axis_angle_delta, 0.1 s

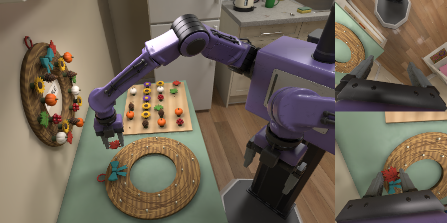R 552 -436 106, -1 0 -100, -85 52 1, 45. L 383 55 253, 0 0 -100, 0 100 0, 94. Base. Camera 769 146 738, -49 -59 -64, -74 67 -5

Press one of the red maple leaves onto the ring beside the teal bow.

right position: 1.6 1.7 -0.1; rotation: -0.03 -0.23 0.97 2.4; gripper: 3.5
left position: 0.0 0.0 0.0
base: 0.0 0.0 0.0
